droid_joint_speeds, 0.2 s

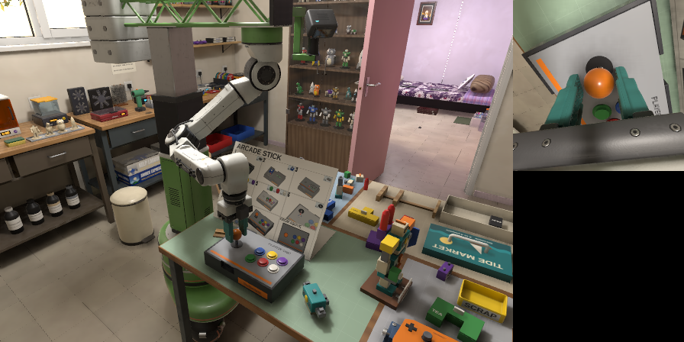R joints 135 55 -94 108 -125 97 170, 446 -369 93, 0 -1 -100, 33 94 0, 42. Torso joints 513. Base. Camera 903 -1016 686, -46 78 -43, 86 50 -1

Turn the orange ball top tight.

[-0.03, 0.06, 0.12, 0.09, 0.10, 0.12, 0.02, 0.13, 0.003, 0.000, 0.000, 0.00]
